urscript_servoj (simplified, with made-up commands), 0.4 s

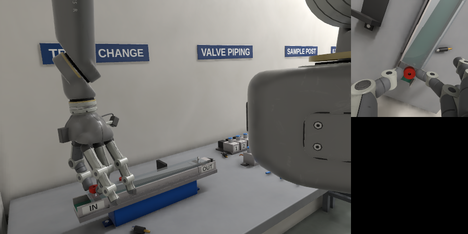R joints -22 47 -28 108 28 40 141, 576 -11 117, 0 0 -100, -100 4 0, 23, tips 0 -24 175, 30 95 176, 0 22 178, -30 108 170. Torso joints 899. Base. Camera 111 346 361, 51 -84 -17, -86 -51 -7
servoj([-0.3787, 0.8242, -0.4943, 1.8913, 0.4912, 0.6931, 2.4557])
rq_move(217)
set_thumb([0.000, -0.024, 0.175])
set_index([0.030, 0.095, 0.176])
set_middle([0.000, 0.022, 0.178])
set_ring([-0.030, 0.108, 0.170])
set_torso([0.899])
set_base([0.000, 0.000, 0.0000])

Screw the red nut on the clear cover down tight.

servoj([-0.3643, 0.8182, -0.4748, 1.8921, 0.4689, 0.6821, 2.3969])
rq_move(205)
set_thumb([0.000, -0.028, 0.175])
set_index([0.030, 0.112, 0.167])
set_middle([0.000, 0.025, 0.177])
set_ring([-0.030, 0.117, 0.163])
set_base([0.000, 0.000, -0.0001])
